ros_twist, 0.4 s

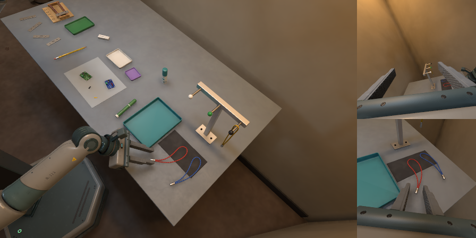R 595 159 42, 69 16 -71, 23 -97 0, 38. L 355 502 507, 93 -37 -7, -37 -89 -28, 128. Camera 669 -84 798, 1 50 -87, 98 15 10

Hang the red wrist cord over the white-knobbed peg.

right_twist: {linear: {x: 0.012, y: 0.000, z: -0.019}, angular: {x: -0.01, y: 0.00, z: 0.00}}
right_gripper: {position: 0.038}
left_twist: {linear: {x: 0.000, y: 0.000, z: 0.000}, angular: {x: 0.00, y: 0.00, z: 0.00}}
left_gripper: {position: 0.128}
